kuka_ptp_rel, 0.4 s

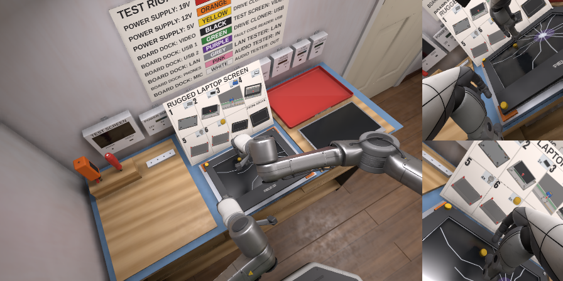R joints 67 17 -67 83 31 -82 77, 725 64 868, 0 0 -100, 100 0 0, 13, tips 16 30 122, 18 72 124, 7 47 80, -11 43 71. L joints 39 59 -59 137 26 -87 81, 539 207 865, 1 0 -100, -100 -1 -1, 34, tips 14 -16 125, 16 -85 127, 6 -47 80, -11 -44 71. Torso joints 678. Base. Camera 335 300 1726, 51 -17 -85, -46 -88 -10

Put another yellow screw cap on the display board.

R: PTP_REL {A1 -0.08, A2 0.20, A3 0.07, A4 0.32, A5 -0.01, A6 -0.13, A7 -0.01}
R: GRIP(12.8)
L: PTP_REL {A1 0.05, A2 -0.13, A3 -0.04, A4 -0.01, A5 -0.04, A6 -0.11, A7 0.04}
L: GRIP(34.8)
